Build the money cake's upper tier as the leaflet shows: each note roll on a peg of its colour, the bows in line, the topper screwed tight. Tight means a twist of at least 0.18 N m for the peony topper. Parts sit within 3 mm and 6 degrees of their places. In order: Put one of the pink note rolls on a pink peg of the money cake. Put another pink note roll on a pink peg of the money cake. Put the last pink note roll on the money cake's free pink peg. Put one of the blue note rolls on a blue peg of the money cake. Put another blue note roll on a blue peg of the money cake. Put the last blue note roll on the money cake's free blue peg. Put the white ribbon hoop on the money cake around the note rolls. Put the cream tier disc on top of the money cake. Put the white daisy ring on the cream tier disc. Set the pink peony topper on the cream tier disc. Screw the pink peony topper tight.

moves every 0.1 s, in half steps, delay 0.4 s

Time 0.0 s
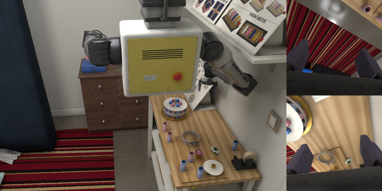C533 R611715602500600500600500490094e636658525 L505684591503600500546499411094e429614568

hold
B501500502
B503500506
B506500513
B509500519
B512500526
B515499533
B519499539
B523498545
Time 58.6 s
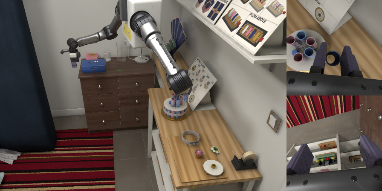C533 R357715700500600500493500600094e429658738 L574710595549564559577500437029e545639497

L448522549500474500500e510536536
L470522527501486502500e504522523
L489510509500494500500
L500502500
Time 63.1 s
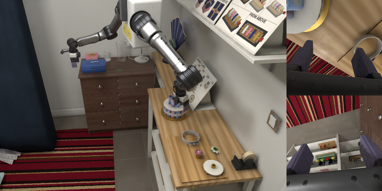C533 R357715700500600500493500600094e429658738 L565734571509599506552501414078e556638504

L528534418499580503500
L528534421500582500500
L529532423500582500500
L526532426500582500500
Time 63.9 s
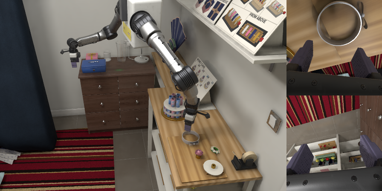C533 R357715700500600500493500600094e429658738 L576748538500600500446500416078e550636498

L520538447500568500500
L511526468500542500500
L505510488499516498500
hold
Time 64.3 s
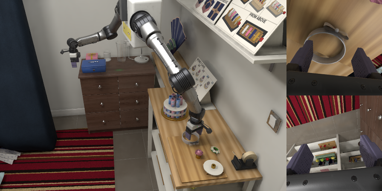C533 R357715700500600500493500600094e429658738 L581755524500600500409500459078e547639499

hold
hold
hold
hold
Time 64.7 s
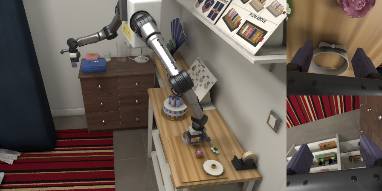C533 R357715700500600500493500600094e429658738 L582759520501600500403501477078e547642500

hold
L501500502
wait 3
L498530501501502502500
L499556503501502502476
L499552505
L500526500
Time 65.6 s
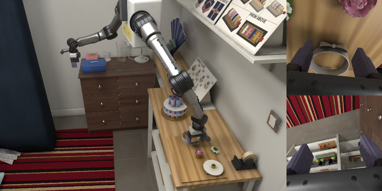C533 R357715700500600500493500600094e429658738 L582759520501600500403501477078e547642500

hold
hold
hold
hold
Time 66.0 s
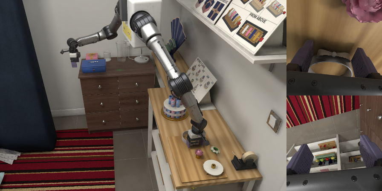C533 R357715700500600500493500600094e429658738 L582767521500600500403500478069e547649506

L500500500500500500492
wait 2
L495474515499512498500
L490446534500526500500e493464465
L484432556500544500500e489462462
L479436578501560502500e488474472
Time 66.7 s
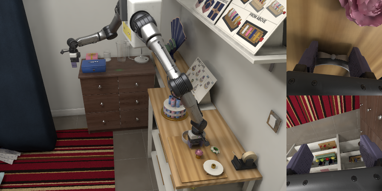C533 R357715700500600500493500600094e429658738 L582767521500600500403500478061e547649506

L474442594500572500500e489488486
L475446599500576500500e490500494
L473450600500578500500e490512503
L471454601501578502500
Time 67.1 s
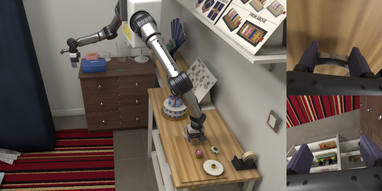C533 R357715700500600500493500600094e429658738 L580757529500600500400500500061e545642499

L471454601501580502500
L471454601500580500500
L471454601500578500500
L472454602500578500500
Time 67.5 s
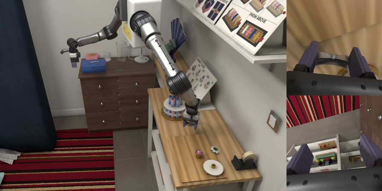C533 R357715700500600500493500600094e429658738 L575746549501600500414501551061e543644499

L473454600500578500500e485556541
L473454600500580500500
L471456601500578500500
L471454601502578499500
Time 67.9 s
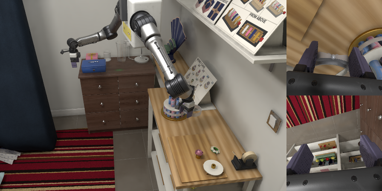C533 R357715700500600500493500600094e429658738 L569736569500600500454500589061e542651505

L471454601502578499500
L472454598501580502500e496554579
L473456600501578502500e515542584
L474460601500578500500e527532589
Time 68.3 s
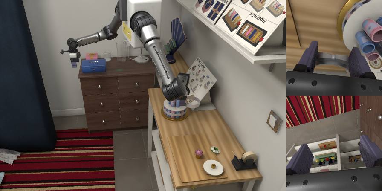C533 R357715700500600500493500600094e429658738 L564727590500600499508501600061e539664516

L471474601500578500500e512534595
L474492597500576500500e485540597
L478522573500558500500
L486544548500538500500
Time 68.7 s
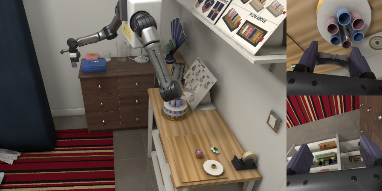C533 R357715700500600500493500600094e429658738 L558718610500600500560500580061e541673533

L493540520500518500500
L498520508500508500500
L499506503
L500502500
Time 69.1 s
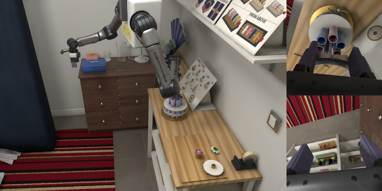C533 R357715701500600500493500600094e429658738 L553718628500600500589500545061e536680549

hold
hold
hold
L500536500
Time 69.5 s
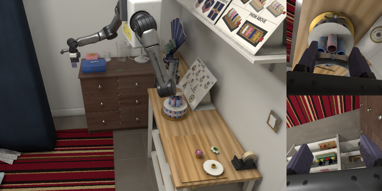C533 R357715700500600500493500600094e429658738 L553722630500600500592500539061e535681550

L503570501500502500500
L500570500
L500540500
L500516500
hold
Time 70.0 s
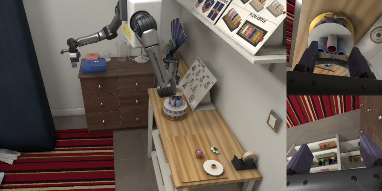C533 R357715700500600500493500600094e429658738 L553727630500600500592500539061e534681550

hold
hold
L500518500
L500536500
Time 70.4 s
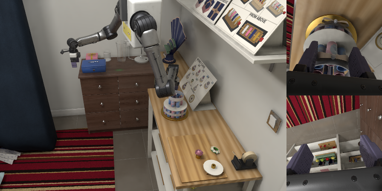C533 R357715700500600500493500600094e429658738 L553735630500600500592500539061e533682551

L500546500
L500544500
L500544500
L500542500500500500514
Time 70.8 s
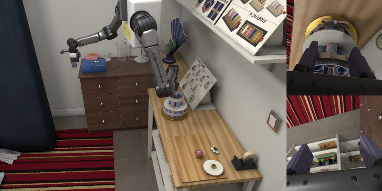C533 R357715700500600500493500600094e429658738 L553738630500600500592500539061e532682551

L500530500500500500511
L500514500
hold
L500500500
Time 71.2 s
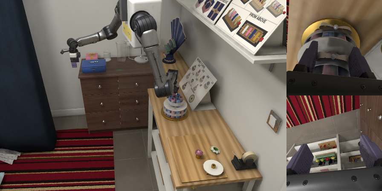C533 R357715700500600500493500600094e429658738 L553748630499600500592501539061e531683553

hold
hold
hold
hold
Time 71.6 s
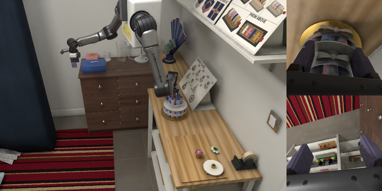C533 R357715700500600500493500600094e429658738 L553749630500600500592500539072e531683554

L500468500
L501432497500498500500
L503404494500492500500
L507396484500484500500
L511396468500468500500
L516406449500450500465
L520432432500434500500
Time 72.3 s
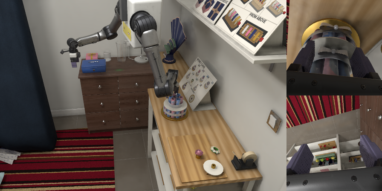C533 R357715700500600500493500600094e429658738 L553740629500600500592500540072e533682551

L524460423498424501500
L527488416498420501500
L528504414500420500500
L527516412500420500500
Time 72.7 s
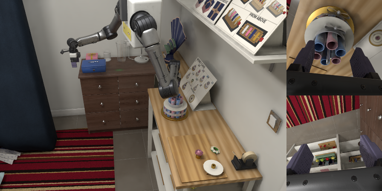C533 R357715700500600500493500600094e429658738 L555720622500600501578499562072e542675539

L527522412500420500500
L529524411500420500500
L529526408498420501500
L530526406498420501500
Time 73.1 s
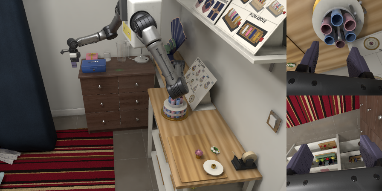C533 R357715700500600500493500600094e429658738 L560718605500600501533499594048e549662522

L532526404500420500500
L531526400500420500500
L532528397498420501500
L531528396498422504500
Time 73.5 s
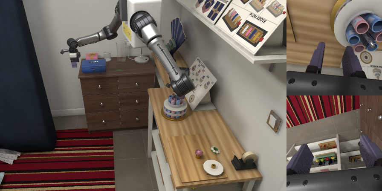C533 R357715700500600500493500600094e429658738 L566723587500600500476500597037e552648509

L533528395494424506500
L534528392487426505500e496472481
L532528393482428506500e497482488
L530528394478434506500
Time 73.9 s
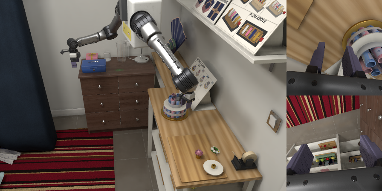C533 R357715700500600500493500600094e429658738 L573729566499600499428500569037e552637500

L534526396475438505500
L535524398472444503500
L532524402471448498500
L531524403469452495500
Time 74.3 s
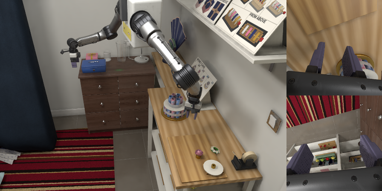C533 R357715700500600500493500600094e429658738 L579735544497599489403500525037e552632497

L532524402467454492500
L535522405466458490500
L535522405467462487500
L535522405468464484500
